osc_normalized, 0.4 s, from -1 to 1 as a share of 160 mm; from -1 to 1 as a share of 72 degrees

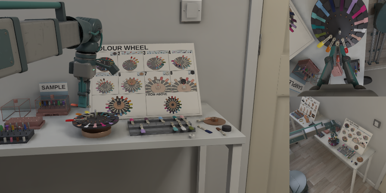R 664 -202 98, 3 12 -99, -98 22 0, 6. Base. Camera -156 -327 323, 96 -9 -25, -9 -100 -1

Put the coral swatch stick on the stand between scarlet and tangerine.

[0.002, 0.012, -0.086, 0.005, 0.001, -0.030, 0.92, 0.000, 0.000, 0.000]
